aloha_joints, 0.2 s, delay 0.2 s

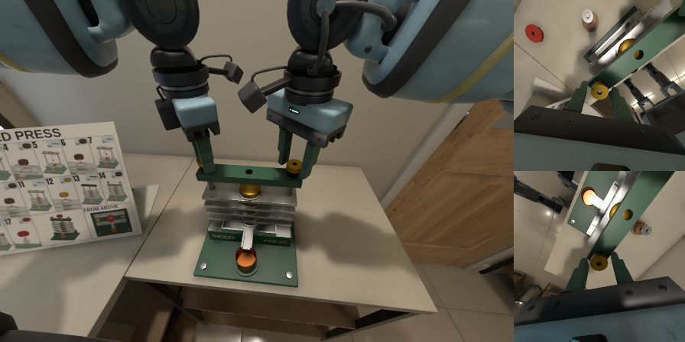R joints 138 19 -83 96 -69 101 -55, 446 -40 250, 0 0 -100, 71 71 0, 41. L joints 154 32 -104 104 122 -90 12, 448 130 251, 0 0 -100, -82 -57 0, 41. Torso joints 400. Base. Head 5 42. Camera 199 7 451, 74 7 -67, 9 -100 0
[2.694, 0.560, -1.816, 1.809, 2.122, -1.564, 0.217, 0.37, 2.405, 0.326, -1.448, 1.670, -1.203, 1.763, -0.952, 0.37, 0.400, 0.000, 0.000, 0.000, 0.088, 0.734]

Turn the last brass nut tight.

[2.727, 0.551, -1.854, 1.809, 2.144, -1.543, 1.050, 0.37, 2.389, 0.324, -1.422, 1.672, -1.215, 1.782, -1.781, 0.37, 0.399, 0.000, 0.000, 0.000, 0.088, 0.734]
